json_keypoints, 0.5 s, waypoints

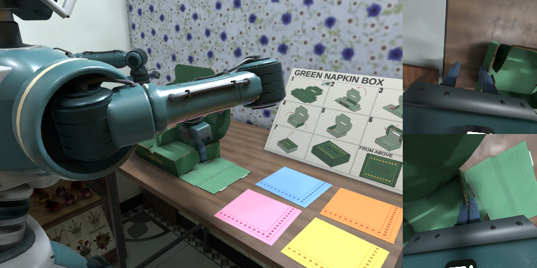R 459 -62 27, 21 -6 -98, -29 -96 -1, 2. L 463 221 96, 10 -1 -100, -4 -100 0, 45. Base. Camera -130 -625 421, 67 64 -37, 69 -73 -1
{"right": {"points": [433.9, -54.7, 144.0, 462.4, -51.0, 27.0, 456.0, -72.4, 26.9]}, "left": {"points": [451.6, 221.2, 215.4, 461.8, 188.3, 96.0, 464.2, 252.8, 95.9]}, "base": [0.0, 0.0, 0.000]}

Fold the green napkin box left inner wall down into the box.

{"right": {"points": [434.3, -55.2, 133.6, 461.2, -53.1, 16.2, 455.6, -72.3, 16.3]}, "left": {"points": [431.1, 175.3, 223.8, 461.9, 123.0, 110.6, 465.6, 214.1, 106.4]}, "base": [0.1, 0.0, 0.000]}
